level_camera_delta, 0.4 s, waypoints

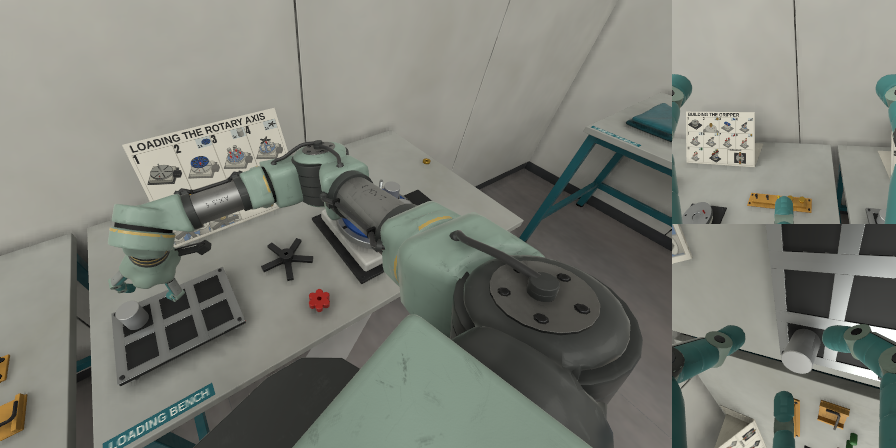R -373 525 343, -41 89 20, -4 20 -98, 68, tips 0 -42 147, 36 21 147, -36 21 146. L -555 40 -55, -64 7 76, 67 -43 61, 142, tips 0 82 147, 71 -41 147, -71 -41 147. Base. Head -46 46. Camera 674, 0 72 70, 100 0 0

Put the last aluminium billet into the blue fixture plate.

R428524468507484505501t500500500i500500500m500500500 L500500500500500500500 B500500500 E501500
